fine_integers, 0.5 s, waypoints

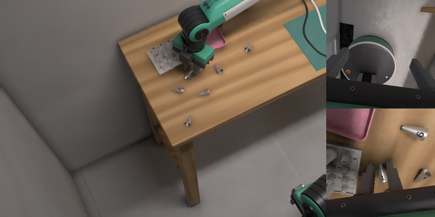R 525 -594 795, 12 5 -99, -44 90 -1, 21. L 500 -37 929, 0 0 -100, 0 -100 0, 110. Camera 817 134 2186, -11 -42 -90, -90 43 -10
52461,-59371,79503,-6759,29385,306,2067,49955,-3716,92907,-31396,-19,31,11000

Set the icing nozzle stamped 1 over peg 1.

52553,-59368,79580,-6761,29392,325,1464,49968,-3705,92889,-31404,-20,19,11000
